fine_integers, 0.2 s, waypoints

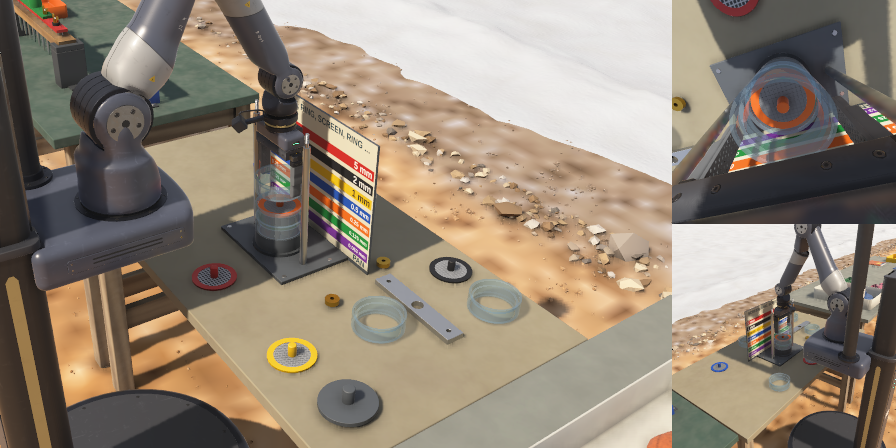R 402 1 167, 1 1 -100, -1 100 1, 104. Base. Camera -381 -1228 975, 51 67 -53, 81 -58 5
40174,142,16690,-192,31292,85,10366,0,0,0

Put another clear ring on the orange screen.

40214,180,15521,-192,31301,85,9200,-11,2,1
